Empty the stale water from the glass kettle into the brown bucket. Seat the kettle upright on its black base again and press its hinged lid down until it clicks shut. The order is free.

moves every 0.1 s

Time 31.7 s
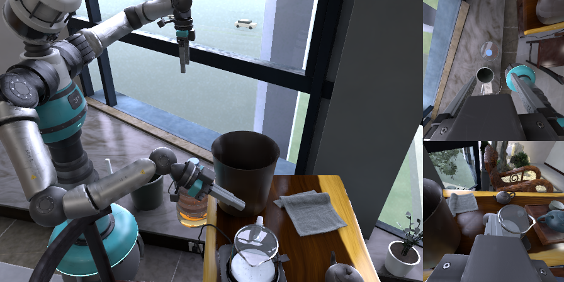C534 R525647394584553485483499401000e413628376 L477610538500600500490500400080e425572575

R507482469504500519500
R510488466504500518500
R511494467504500517500
R511500471504500515500
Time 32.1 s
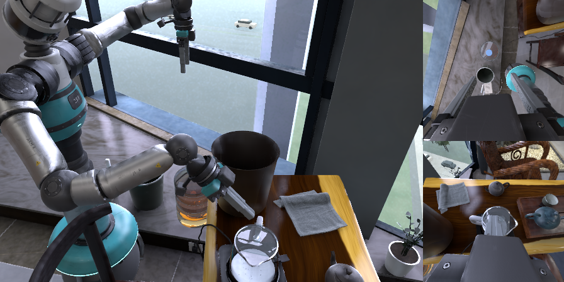C534 R529642380566575489483500401000e425615376 L477610538500600500490500400080e425572575

R509511482502500511500
R506519492501500506500
R504519497
R502515498
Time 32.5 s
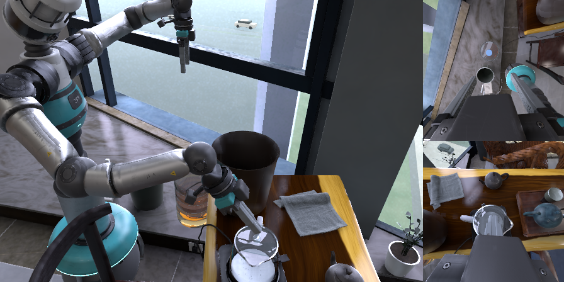C534 R532648375557582491484500401000e431612380 L477610538500600500490500400080e425572575

R501512500
R501509500
hold
hold
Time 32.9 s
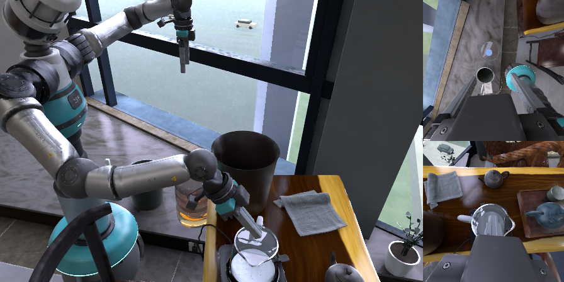C534 R532651375557581491484500401000e431613381 L477610538500600500490500400080e425572575

R499502499500500501500
hold
hold
hold
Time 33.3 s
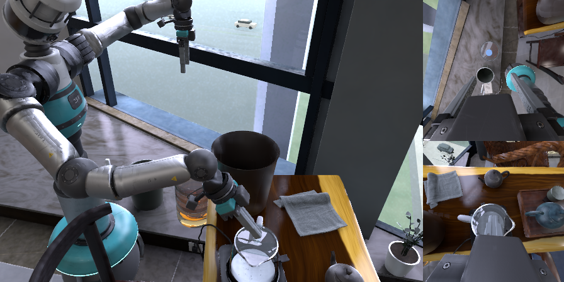C534 R532651375557582491484500401000e431613381 L477610538500600500490500400080e425572575

hold
hold
hold
hold
